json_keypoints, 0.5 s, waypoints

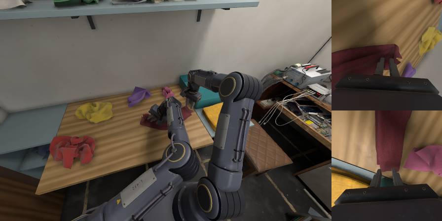R 563 -340 846, 1 0 -100, 88 48 1, 30. L 548 -66 815, 36 53 -77, 44 63 64, 14. Base. Camera 49 -25 1423, 65 -19 -73, -28 -96 0
{"right": {"points": [561.9, -339.7, 965.6, 541.2, -351.7, 845.4, 584.8, -327.7, 845.8]}, "left": {"points": [504.5, -129.3, 906.8, 555.7, -55.3, 825.5, 540.5, -76.9, 803.5]}, "base": [0.0, 0.0, 0.000]}

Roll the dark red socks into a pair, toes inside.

{"right": {"points": [562.3, -339.2, 964.9, 541.7, -351.1, 844.7, 585.2, -327.1, 845.1]}, "left": {"points": [508.5, -123.4, 945.2, 553.7, -58.4, 851.5, 528.2, -94.8, 827.6]}, "base": [-0.2, -0.1, 0.000]}
